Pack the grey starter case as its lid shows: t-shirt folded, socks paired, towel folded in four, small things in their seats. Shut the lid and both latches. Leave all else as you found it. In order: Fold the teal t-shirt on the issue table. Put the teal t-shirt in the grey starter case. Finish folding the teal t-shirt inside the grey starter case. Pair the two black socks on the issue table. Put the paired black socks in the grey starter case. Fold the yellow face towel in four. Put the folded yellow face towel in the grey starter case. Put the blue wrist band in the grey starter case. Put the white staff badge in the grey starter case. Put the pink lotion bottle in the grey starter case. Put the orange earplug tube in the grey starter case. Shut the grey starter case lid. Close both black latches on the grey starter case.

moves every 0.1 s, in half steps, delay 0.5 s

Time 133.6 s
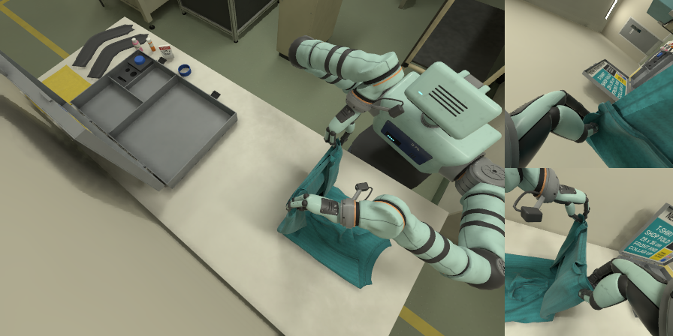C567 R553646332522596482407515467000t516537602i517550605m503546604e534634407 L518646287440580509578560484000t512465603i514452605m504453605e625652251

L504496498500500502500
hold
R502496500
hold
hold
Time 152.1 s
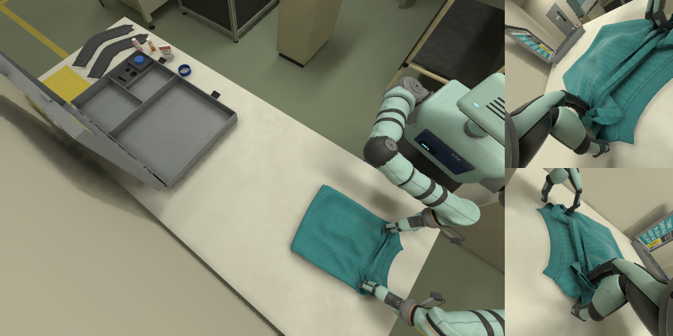C567 R619719281499600501400499491042t512513604i518566605m504569605e588660330 L590719232499600500583501444056t513494604i518426606m503424605e681678225

R502506502499500514500 L502506500505500511500i501501499m500502500
R500506502499500510500 L502504502503500506500
R500504504499500506500m500498501 L500502502504500504500m500502500
L500502502m500502500
R502502502500500500500m501498501 Li500501501m500502500
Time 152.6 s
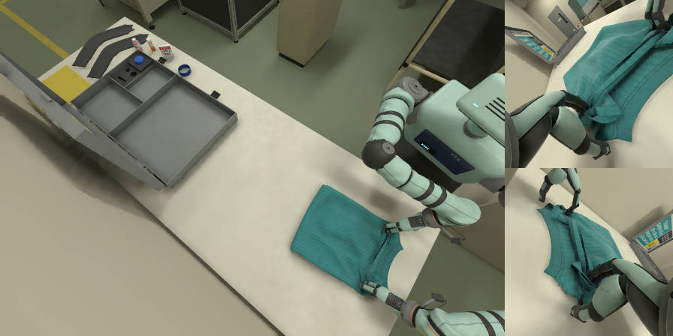C567 R619720281495600500401495491045t512511604i518568605m503570605e589661329 L591720231497600502583504444061t513496604i517423606m503423605e682679225

Rt501499500
Lm500502500
hold
Rt501499501m500497500
Lm500502501
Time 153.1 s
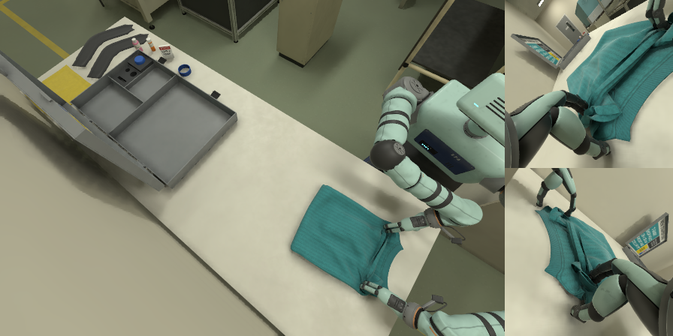C567 R619721282486599499401486491045t512511604i518568605m503569605e593659328 L591721231490599507582512444060t513496604i518424605m503424605e684682225

Rt501498501 Li501501500
hold
R500504502t500499500i500499500 Lt500499500i500502500m500503500
R500504502500500502500t500503499i499497500m500498500 L500502502502500502500t500496500m500502500
R500504502500500504500t501509499i499494500m500497500 L500502502503500506500t500498500i500501500
R498504502500500504500t501519497i499489499m500494499 L498502502504500504500t500496500i500502500
R494504501t502522495i500486497m500491498 L496504504502500502500t501486500i500508500m500505500
R494502501500500502500t500495501i501501500m500497501e494512501 L495504506502500502500t501477498i500514499m500508499
Rt499489502i501504501m500498502 L495504506502500502500t502468493i500520497m500512498
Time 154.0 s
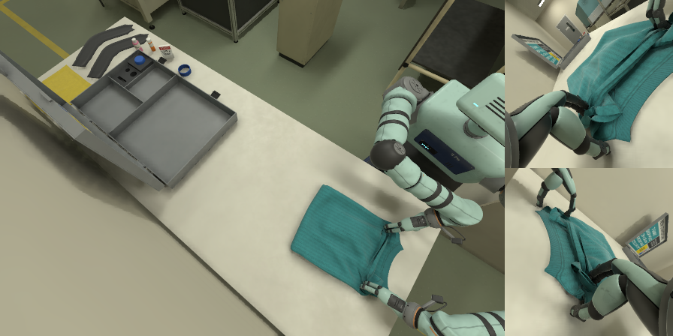C567 R619721281486599499401486491044t513511605i518568605m504568605e593659327 L590721232490599507582512444058t513496604i518426605m503425606e685682225

Rt499487503i500506502 L495502506502500504500t502474493i500519497m500513498
R498502504t499497501i500501501m500499501 L497500506502500504500t501486495m500511498
R498504504500500500500i500499500m500498500 L498500504502500502500t500499500i500504499m500505500
Rt499502500i500497500 L496500504502500502500t499509503i500497500m500501501
R498504502t500504499i500497499m500499500 L496500504502500502500t498517504i500492501m500496502
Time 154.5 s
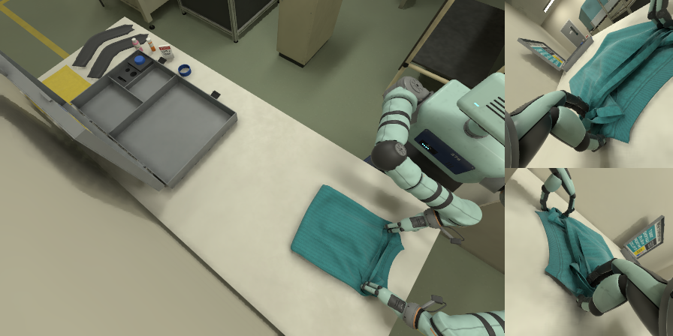C567 R618721281483598499402482491024t514524603i518559604m504562604e594659327 L590721232486599510582517445034t513480604i518436605m503431605e685684225

R496504502500500502500t500509498i500494499m500498500 L498500504502500504500i500494502m500498502
R494502501t501517496i499489497m500495499 L497500506502500504500t499512502i500495501
Rt502524491i499484495m500492498 L497500506502500502500t499504502i500499501m500501501
R496500504t502523490i499484494m500491498 L496500504502500502500t500498501i500501500m500501500
Rt502516493i500487496e498496502 L496502504t501488498i500507499m500504499
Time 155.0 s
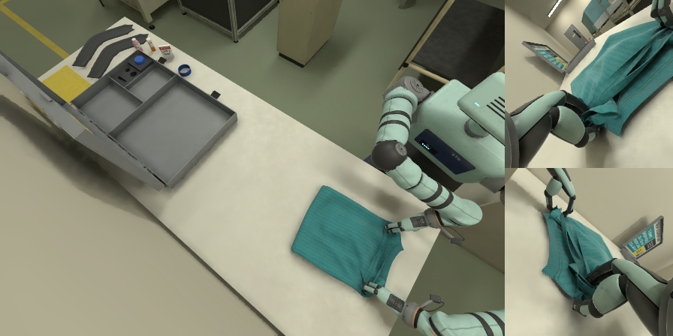C567 R618721281482598499402482491029t513519605i518560606m504561605e594659327 L589721233483598512581521445015t514470602i518444604m503441604e685685225

R496500502i500487496m500494499 L495502506t502477493i499514496m500507497
R496500502t502516493i500486495m500493499 L495500506t503472489i499518494m500510497
R496500502t502517492i499485494 L495496506m500509498
R496500502m500493498 L495496506i500514495
Rt502518491i499484494e498498502 Lt502483492m501507498
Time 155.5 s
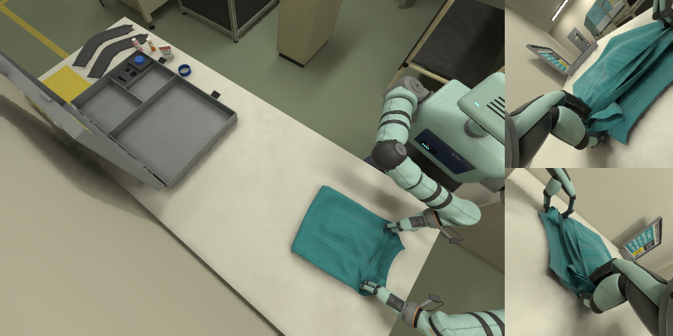C567 R617721281481598499402481491005t513536600i517551603m504554603e594659327 L588721233480597513580524446027t513479605i518441605m503440605e685686225

R496502504m500493498 L495498506t502482491i499515495
R496500504t503519491 Lt502481491i499515495m500508498
Ri501484493 L497498506i499516494
R498502502t503520491i501483493m501493498 Lt502480490m500508497e494496499
Rt503520490 Lt502479490i500517494
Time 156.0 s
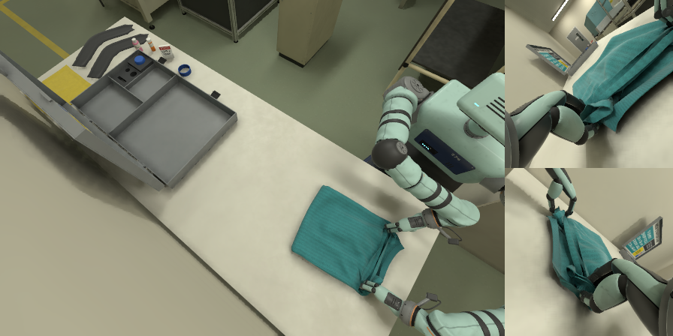C567 R616721281481598499402481491003t513535601i516550604m503552603e594657328 L586721234480597513580524446005t514465601i518448604m503447604e685687225

Rt502521490 L498498502
Rm500492497 Lt503478489i500517493m501508497
Lt502477489m500509497
L500498504
Ri496483492 Li498517493
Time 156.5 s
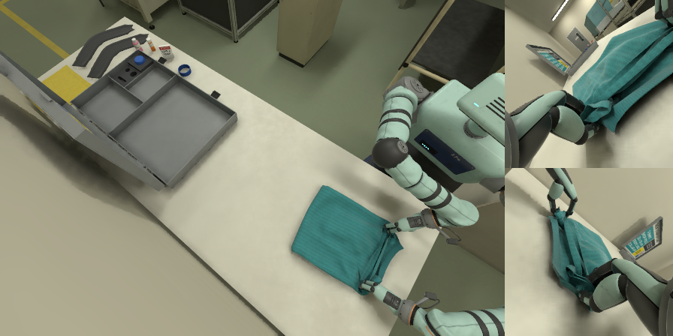C567 R615721281481598499402481491003t515535602i519550605m503551604e594656328 L586721235480597513580524446005t514466602i516449604m503449604e684686225

Lt502476488
Ri499482492 L500498502i499518492m501509496
hold
hold
Rt501522489
Ri494484493
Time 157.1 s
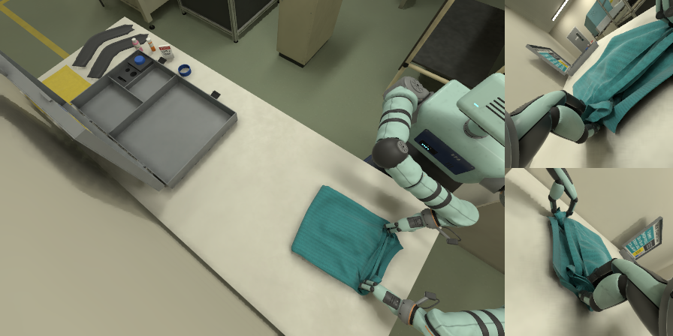C567 R615720281481598499402481491003t513535602i515550605m503550604e594656328 L585721235480597513580524446004t514466603i517449605m503449605e684686225

Rm501492497
hold
Ri497482492
hold
hold
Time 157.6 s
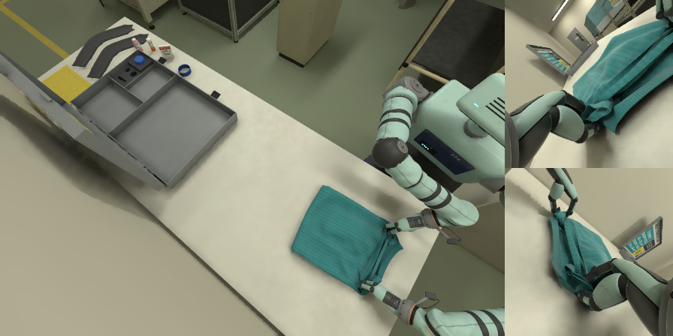C567 R615720281481598499402481491003t516534603i523549605m503550604e594656328 L585721235480597513580524446004t514466603i517449605m503449605e684686225

R498492502500500498500t501523488e498492504 L500488502498500498500
R498480502501500494500e495480508 L498478504496500496500
R498468504499500492500e489476513 L495466506497500494500
R495460506499500490500m500491496e484470519 L495458508495500491500
R493456507499498490500e486464521 L495454510495500491500
